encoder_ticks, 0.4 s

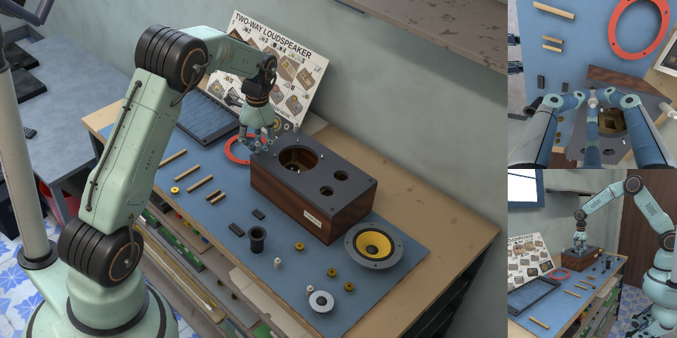R joints -15 28 92 -3 53 32, 507 132 166, 0 -1 -100, 96 -27 0, 9, tips 0 -11 146, 11 7 146, -12 7 146. Torso joints 288. Base. Camera -233 -644 1115, 49 52 -70, 73 -68 0
1882,2372,3096,2017,2647,2407,9,0,-11,146,11,7,146,-12,7,146,288,0,0,2048

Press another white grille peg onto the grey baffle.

1882,2373,3110,2020,2628,2406,13,0,10,133,-16,-9,125,15,-8,125,288,0,0,2048
